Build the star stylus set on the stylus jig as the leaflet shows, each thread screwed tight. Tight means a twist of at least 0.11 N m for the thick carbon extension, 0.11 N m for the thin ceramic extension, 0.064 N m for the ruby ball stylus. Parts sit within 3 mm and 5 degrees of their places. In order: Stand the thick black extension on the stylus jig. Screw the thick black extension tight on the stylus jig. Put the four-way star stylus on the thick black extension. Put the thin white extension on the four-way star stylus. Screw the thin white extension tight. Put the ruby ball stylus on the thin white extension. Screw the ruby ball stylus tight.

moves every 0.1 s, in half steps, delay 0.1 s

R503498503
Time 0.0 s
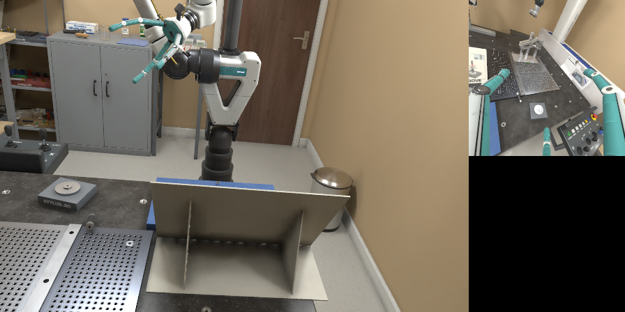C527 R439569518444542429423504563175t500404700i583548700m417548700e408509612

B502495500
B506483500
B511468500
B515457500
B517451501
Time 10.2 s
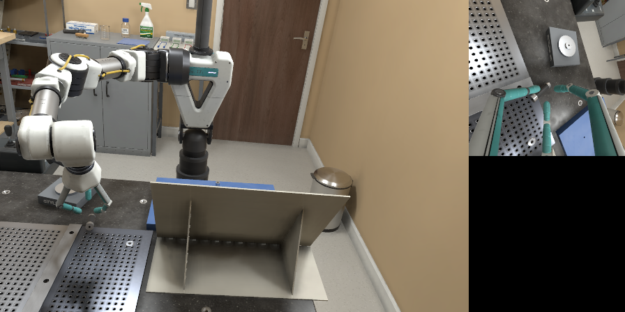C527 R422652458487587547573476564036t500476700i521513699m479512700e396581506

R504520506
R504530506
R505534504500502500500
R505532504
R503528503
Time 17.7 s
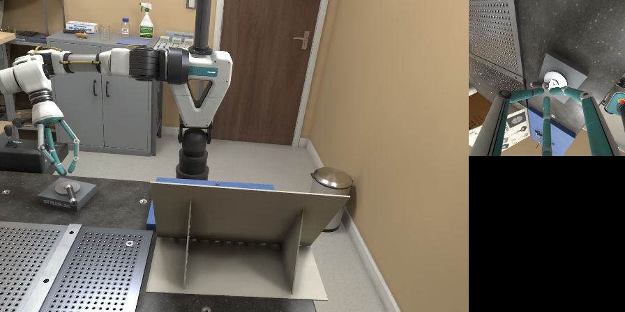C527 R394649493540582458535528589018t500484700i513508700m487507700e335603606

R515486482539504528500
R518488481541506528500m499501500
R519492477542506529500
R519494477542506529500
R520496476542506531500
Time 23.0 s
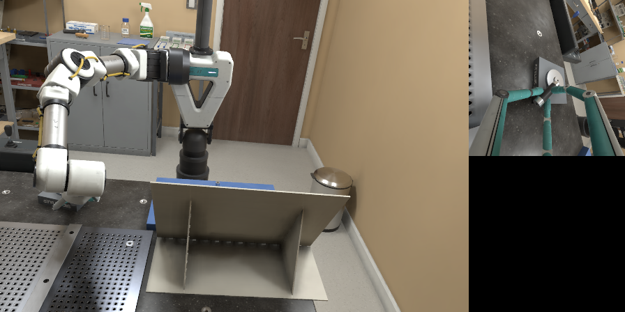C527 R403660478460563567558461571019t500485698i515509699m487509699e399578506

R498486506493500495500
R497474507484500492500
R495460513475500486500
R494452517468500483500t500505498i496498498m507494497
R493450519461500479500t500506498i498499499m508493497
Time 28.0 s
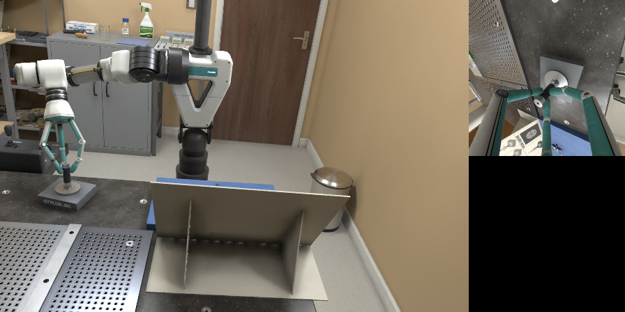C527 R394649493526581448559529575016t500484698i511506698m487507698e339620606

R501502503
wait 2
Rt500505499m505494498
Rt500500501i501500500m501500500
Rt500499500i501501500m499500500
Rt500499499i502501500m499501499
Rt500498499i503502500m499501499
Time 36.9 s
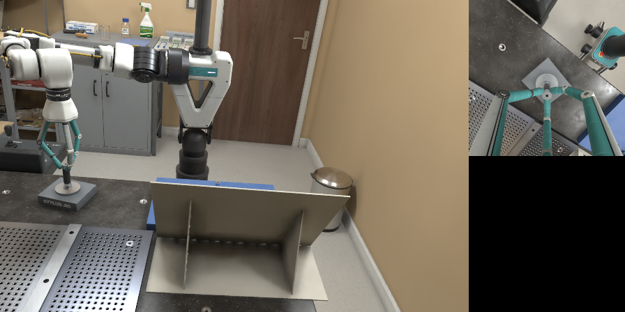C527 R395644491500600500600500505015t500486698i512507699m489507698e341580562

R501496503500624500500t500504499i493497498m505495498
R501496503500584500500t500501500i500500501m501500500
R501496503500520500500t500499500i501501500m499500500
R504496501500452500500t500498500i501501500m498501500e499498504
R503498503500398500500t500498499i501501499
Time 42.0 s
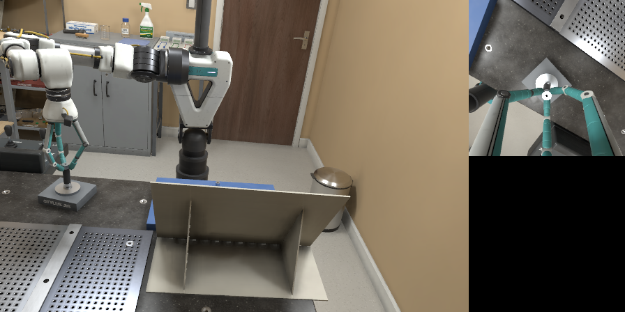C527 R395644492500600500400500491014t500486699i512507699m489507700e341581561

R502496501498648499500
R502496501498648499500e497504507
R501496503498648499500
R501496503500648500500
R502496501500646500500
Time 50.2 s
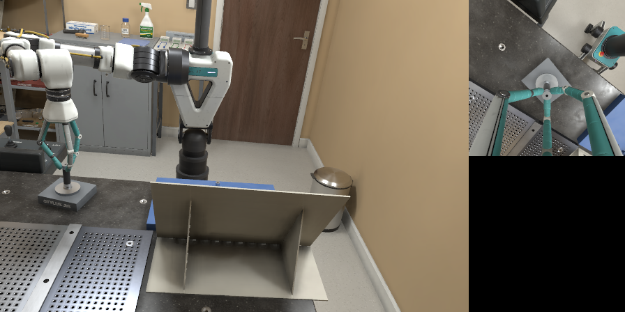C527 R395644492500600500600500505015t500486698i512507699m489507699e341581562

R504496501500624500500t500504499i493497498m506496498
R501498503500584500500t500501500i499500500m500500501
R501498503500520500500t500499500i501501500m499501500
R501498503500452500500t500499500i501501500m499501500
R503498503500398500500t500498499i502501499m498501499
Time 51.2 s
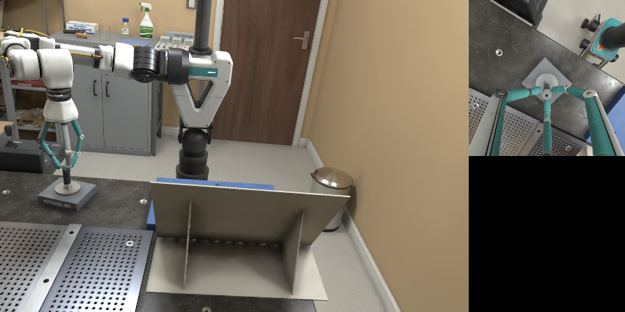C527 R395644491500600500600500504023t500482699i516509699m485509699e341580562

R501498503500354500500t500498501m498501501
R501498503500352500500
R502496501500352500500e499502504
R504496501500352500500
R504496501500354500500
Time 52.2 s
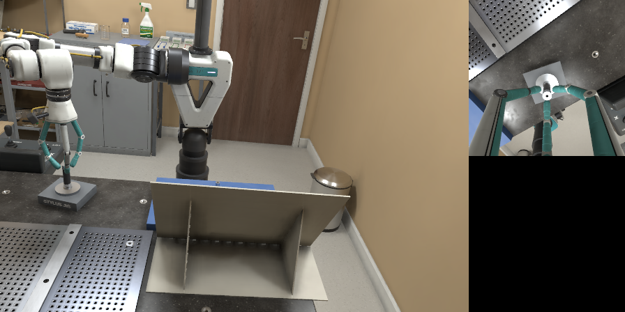C527 R395644491500600500442500581029t500479700i518510700m482511700e341581561

R501498503500352500500e498504506
R501498503498354499500
R503496503498354499500
R503496503500354500500
R503496503500352500500e501500503
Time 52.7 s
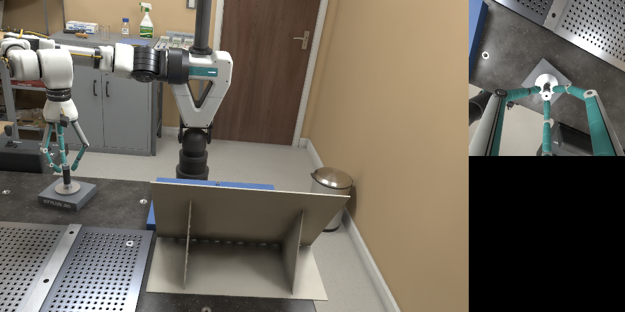C527 R395644491500600500400500492029t500479700i518510700m482511700e341581562

R502496501500352500500
R502498501500354500500
R501498503500354500500
R501498503500354500500
R503498503500352500500e501498503
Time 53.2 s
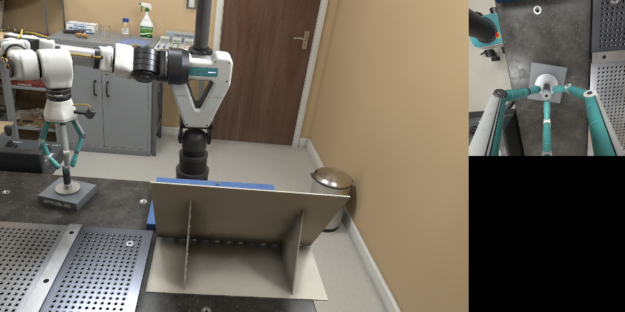C527 R395644491500600500456500410029t500479700i518510700m482511700e341581561

R503496503500376500500t500506500i495498500m505497500
R503496503499416502500
R501498503499454502500t500506500i495497500m505497500
Rt500502499i499499499m502499499
Rt500506498i494496498m506496498
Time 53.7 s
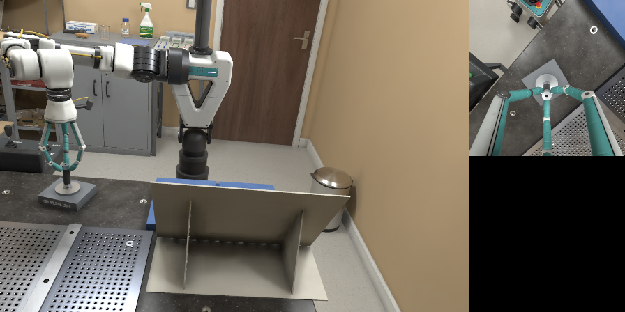C527 R395644492500600500530500405019t500484700i514508700m486508700e341581562

Rt500509496i489494495m511493495
Rt500511496i486492495m513492495
hold
R504496501500508500500
R504496501500546500500
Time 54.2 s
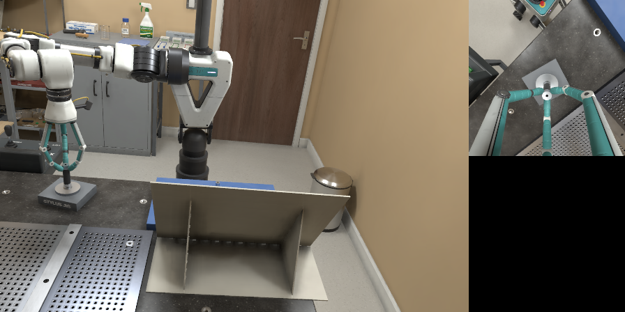C527 R395644492500600500533500406015t500486699i512507699m488507699e341581562

R502496501500590500500
R501496503500624500500
R501496503500640500500
R501496503498644499500
R502496501498646499500e500498506
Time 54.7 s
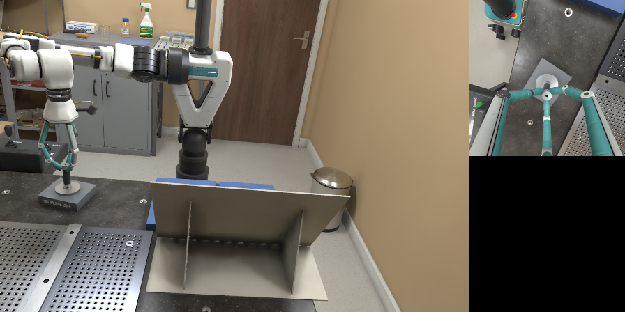C527 R395644492500600500475500403015t500486699i512507699m488507699e341581561

R503496503498646499500
R504496501500648500500
R502496501500648500500
R502496501500648500500
R501496503500646500500
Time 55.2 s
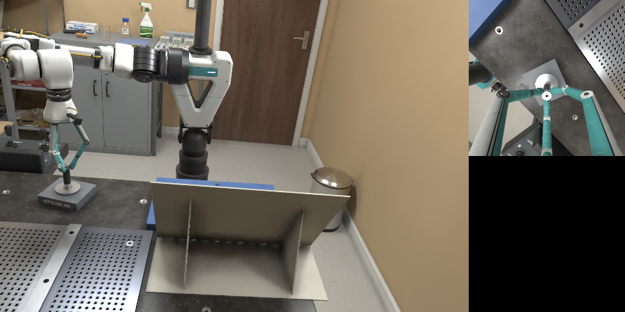C527 R395644492500600500404500471015t500486699i512507699m488507699e341581561

R501496503500646500500e501498503
R501496503500646500500
R503496503499648502500
R503496503499648502500
R503496503499648502500
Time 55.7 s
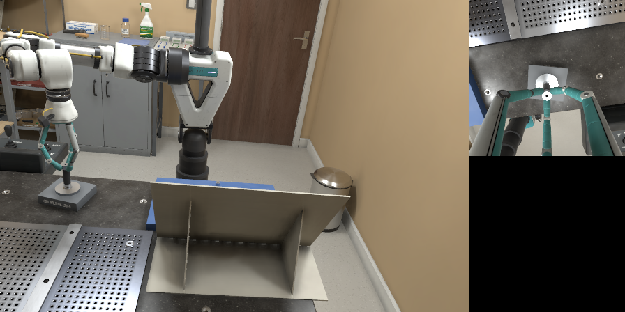C527 R395644492500600500426500567015t500486699i512507699m488507699e341581561

R502496501500646500500e499502504
R501496503498646499500
R501496503498646499500
R503496503500648500500e500496504
R504496501500648500500
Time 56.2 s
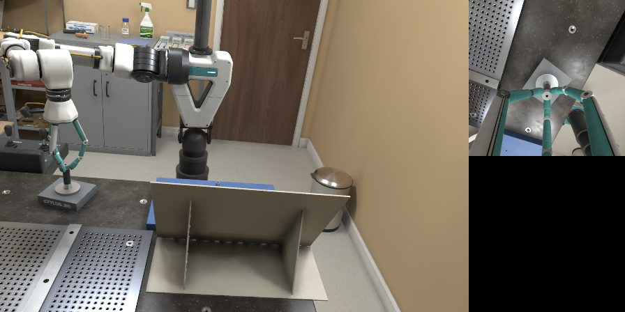C527 R395644492500600500519500598015t500486699i512507699m488507699e341581562

R502496501500648500500
R501496503500646500500
R501496503500646500500
R501496503500646500500
R504496501500648500500e499500504
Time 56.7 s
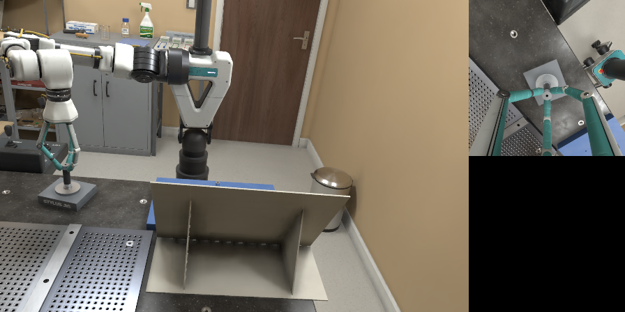C527 R395644492500600500590500544015t500486699i512507699m488507699e341581562

R504496501500648500500
R504496501500640500500t500507498i489495496m509494496
R501496503500606500500t500503499i496498499m503498499
R501496503500556500500t500500499i501500500m500501500
R501496503500484500500t500499500i501501500m499501500
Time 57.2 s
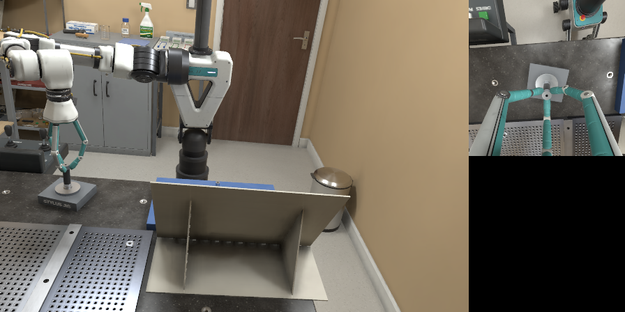C527 R395645491500600500582500442015t500485699i512507699m488507699e341580562

R501498503500422500500t500499500i501501500m498501500e502498501
R503498503500380500500t500498500i502501500m498501500
R503498503500362500500t500497500i503502500m497502500
R501498503500356500500i503502500m497502500
R501498503499354502500t500498500m497501500
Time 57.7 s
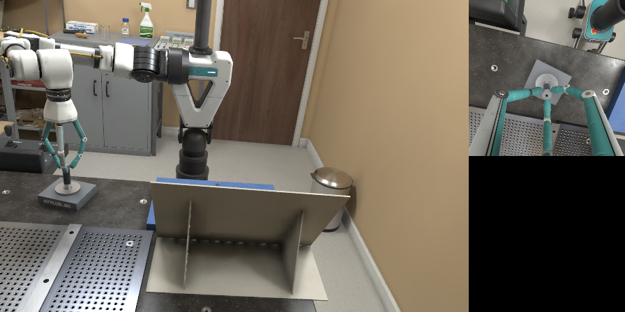C527 R395644492500600500599500484022t500482699i516509700m485509699e341580562

R502496501499354502500t500498500i501501500e499502502
R503496503500354500500
R504496501500354500500t500499501m499500500
R501498503500352500500e500498504
R501498503500352500500
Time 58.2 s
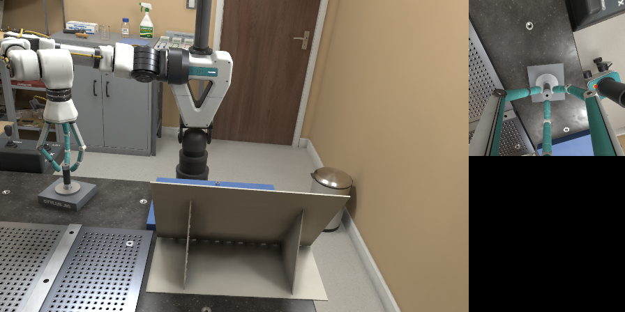C527 R395644492500600500565500576028t500479699i518510700m482510699e341581561

R501496503500352500500
R501496503500354500500
R501498503500354500500
R501498503500354500500
R503498503500354500500
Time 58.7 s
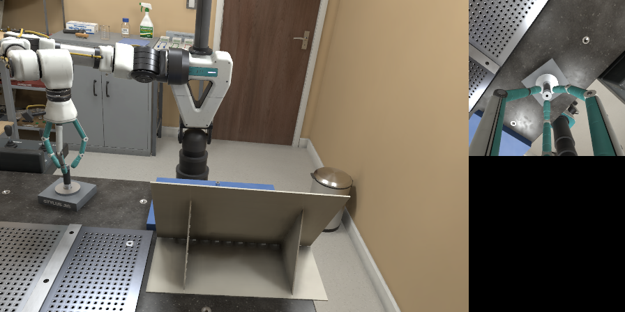C527 R395644491500600500479500598028t500479700i518510700m482510699e341580561

R504496501500352500500e499500504
R503496503500352500500
R502496501500352500500
R501498503500354500500
R501498503500354500500
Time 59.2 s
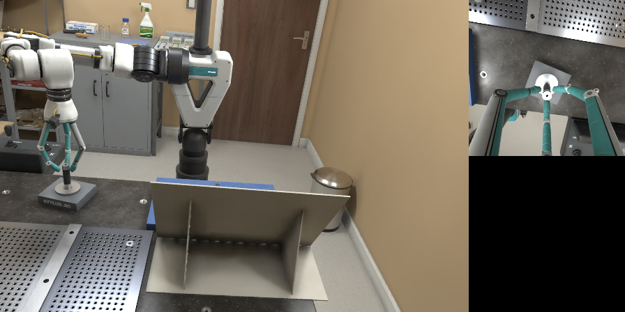C527 R395644492500600500402500522028t500479700i518510700m482510699e341581561

R501498503500354500500e500500506
R503498503500354500500
R504496501500352500500
R503496503500352500500
R501496503500352500500
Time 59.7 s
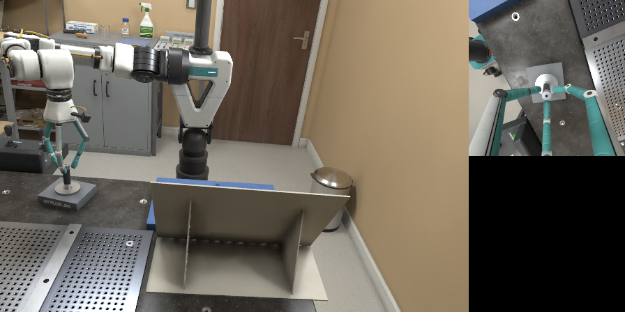C527 R395644491500600500431500428028t500479700i518510700m482510699e341581561

R501498503500354500500
R501498503500360500500t500504500i497498500m502499500e501500503
R502498501500396500500t500506500i496497500m504498500
R501496503500436500500t500506500i496497500
R503496503500470500500t500505500i495497500m504498500
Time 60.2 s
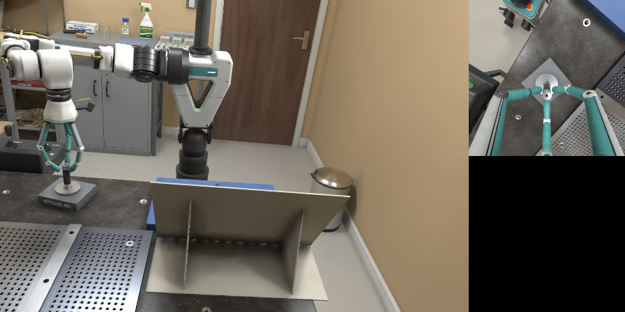C527 R395644491500600500520500402023t500483700i515509700m484510699e341581562

Rt500501499m504498500
R502498501t500503499i498499499m501499500
R502498501t500507498i494496497m505497498
Rt500511496i489493495m510494495
Rt500510497i491494497m509495497
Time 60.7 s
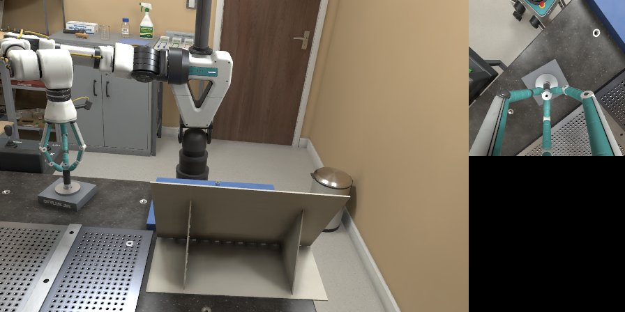C527 R395644492500600500533500406017t500485700i513507699m487508699e341581562

R502496501500526500500i491494497
R502496501500570500500m508495497
R502496501500610500500t500510497i489493496m510494496
R501498503500634500500t500509497i491495496m507495497
R501496503500644500500
R503496503500646500500t500510497i489495496m508493497e500498504
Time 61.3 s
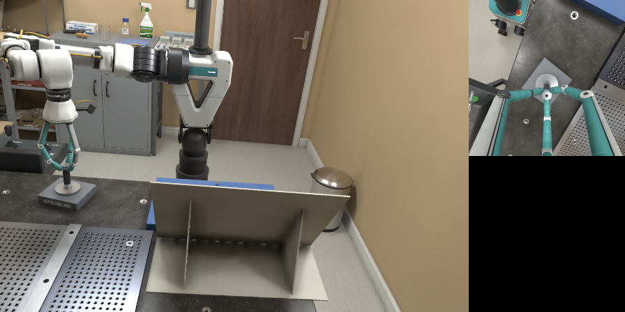C527 R395644491500600500484500401015t500486699i513506699m488508699e341581561

R504496501500648500500t500511496i487494495m509492496
R504496501499648502500t500512496i486493495m510491495
R502496501499650502500
R501496503500650500500m511491495
R501496503498650499500e500500506
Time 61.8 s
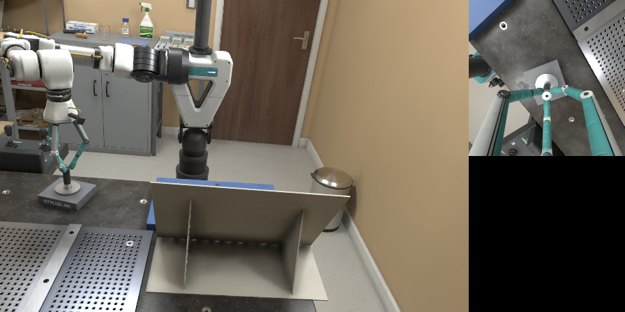C527 R395645492500600500412500453015t500487699i512506699m488508699e341581561

R501496503498648499500
R501496503500648500500
R501496503500648500500
R501496503500624500500t500509497i488495496m509492496
R502496501499580502500t500507498i489498497m505492497
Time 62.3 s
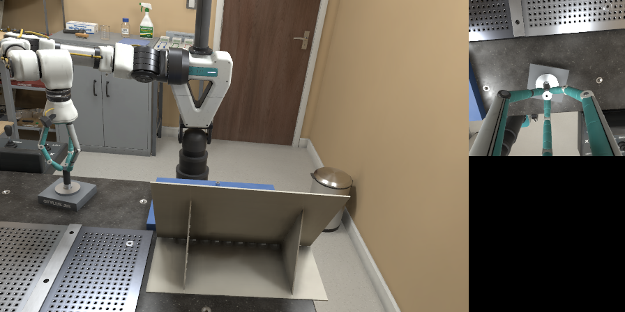C527 R395645492500600500421500561014t500487699i513505699m489509699e341581562

Rt500508498i488499497m505489497
R503496503500514500500i489501497m504488497
Rt500509497i488501496m506486496
Rt500510497i486500496m507484495
Rt500508498i489500497m507490497
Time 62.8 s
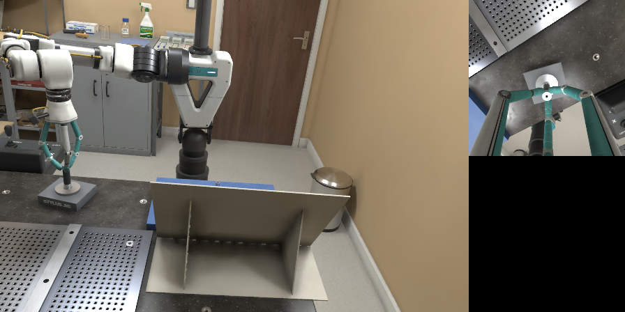C527 R395645491500600500447500585014t500487699i512504699m489510699e341581562

Rt500503499i496500499m502496499
Rt500499500i501500500m499500500
Rt500498500i501501500m498500500
Rt500498500i501502500m497501500
Rt500498500i501502500m497501500
Rt500494500i504504500m495502500
Rt500490500i508507500m491503500
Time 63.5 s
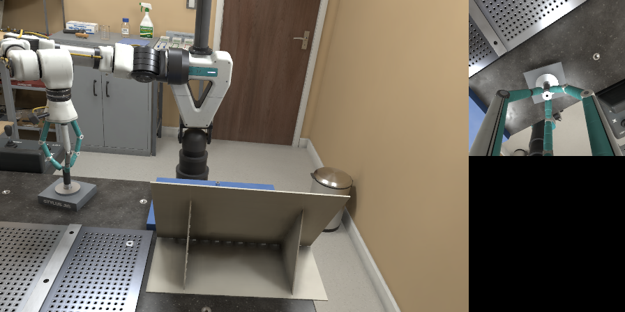C527 R395644491500600500447500585020t500484699i515505699m486512699e341581562

Rm493501500
Ri504504500
R501498503500494500500i501502500
R501498503500460500500
R501498503500420500500e501498503
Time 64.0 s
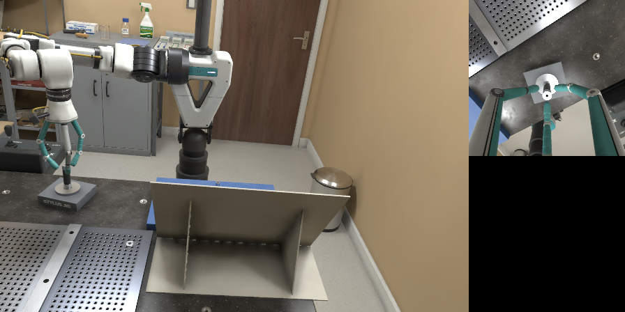C527 R395644492500600500447500585038t500474699i523512699m478513699e341581562

R502498501500390500500
R504496501500376500500
R503496503500370500500
R501498503500368500500
R501498503500368500500
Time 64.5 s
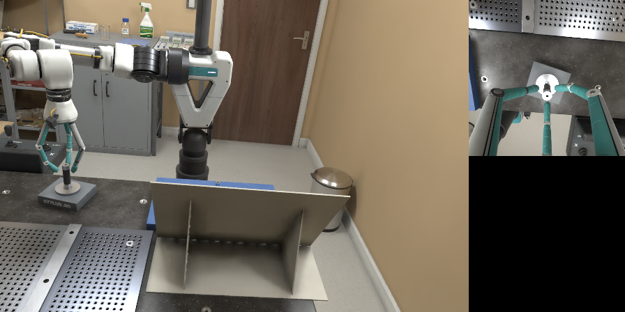C527 R395644491500600500408500539039t500474699i523513699m478513699e341581561

R501498503500368500500e498502506
R501496503500368500500
R501496503500376500500
R504496501500410500500
R502498501500448500500
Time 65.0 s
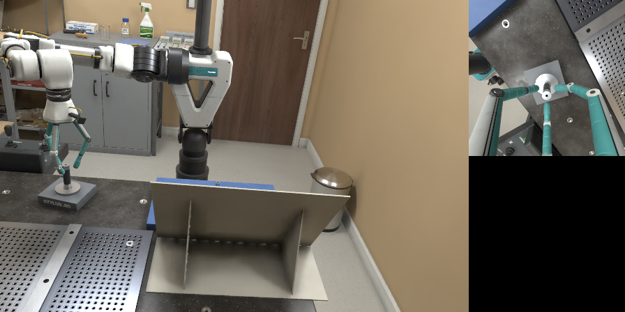C527 R395644492500600500418500443039t500474699i523513699m478513699e341581561

hold
hold
hold
hold
R504498506492498503500
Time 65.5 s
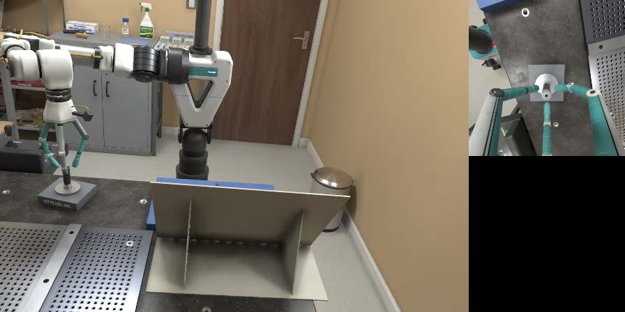C527 R395644491500600500433500425039t500474699i523513699m478513699e341581561

R503500508484496509500
R505502510475492514500
R507502511471488519500
R507504511468486522500
R507504509465486523500
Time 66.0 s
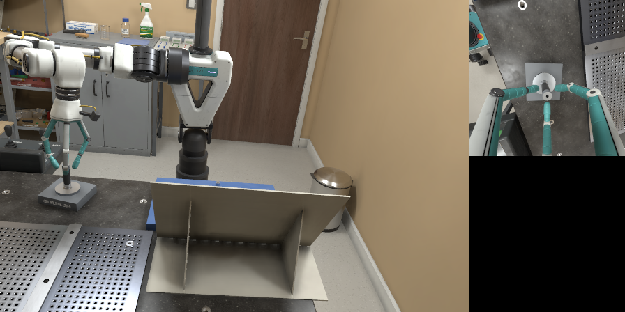C527 R395645492492599487438485423039t500474699i523513699m478513699e340583564

R507504511465486523500
R507504511465488523500
R508506512467488526500
R507506509469488527500
R507504509472488524500
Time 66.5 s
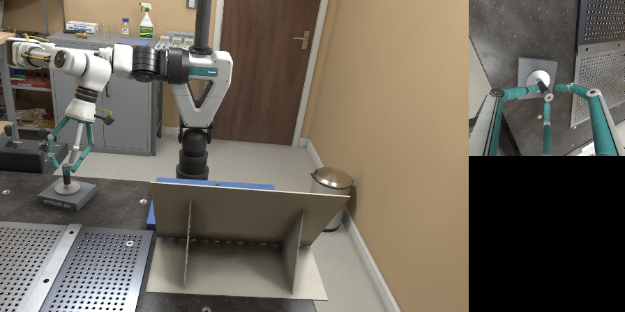C527 R395646492478590463450457425039t500474699i523513699m478513699e338586569

R506502507476490519500
R504500506484494513500
hold
R503500503
hold
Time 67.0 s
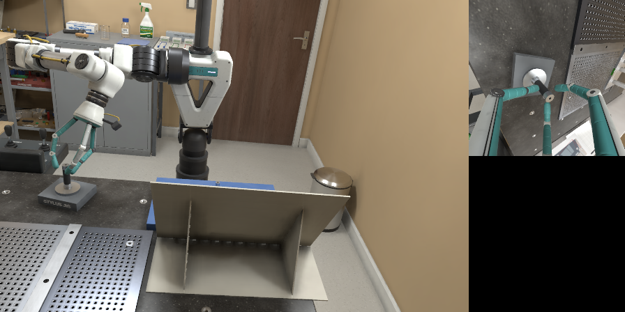C527 R395647492471582451459443429039t500474699i523513699m478513699e338587569

R503498503
Rt500503500i498499500m501499500
Rt500508500i493496500m506496500
Rt500512500i490495500m509494500
Rt500512500i490495500m509494500
Rt500503499i498499499m501499500
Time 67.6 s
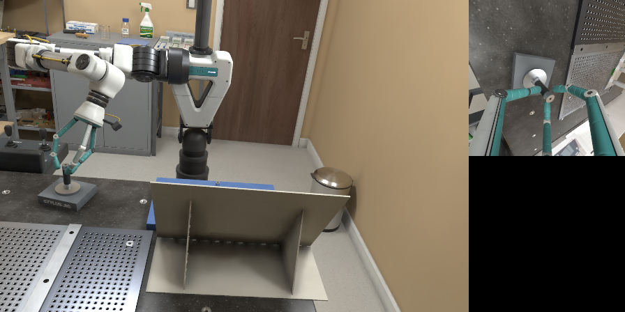C527 R395647492471582450459443429029t500479700i518510699m482511699e338587569

Rt500506497i495497497m504498498
R500496500498500499500t500507496i493496496m505497497
Rt500513497i489493497m510494497
R502496501t500514497i488493497m511494497
R502496501t500514497i487492496m512493497
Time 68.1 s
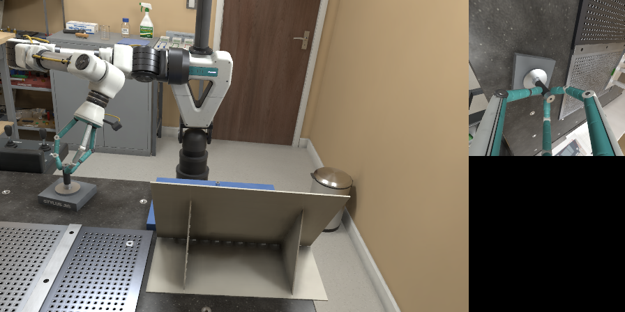C527 R395647492471582451459443429019t500482699i513508698m487507698e338587570

Rt500515495i485491494m513493495
Rt500516495i484491493m514492494
Rt500517495i482490493m516491494
Rt500518495i481489492m517491493
Rt500519494i480488491m518490492
Ri478487490m520489491
Rt500520493i477487490m521488491
Rt500521493i476486489m522487490
Rt500522492i474485488m524487489
Rt500523492i473485487m525486488
Rt500524491i472484486m526485487
Rt500525491i471483485m528485486
Rt500526490i469483484m529484485
Rt500527490i468482483m530483484
Ri467481482m531482483
Rt500528489i465481481m533482482
Rt500529488i464480480m534481481
Rt500530488i463479480m535480481
Rt500531488i462479479m536480480
R503494499497508501500
R503494497497522501500
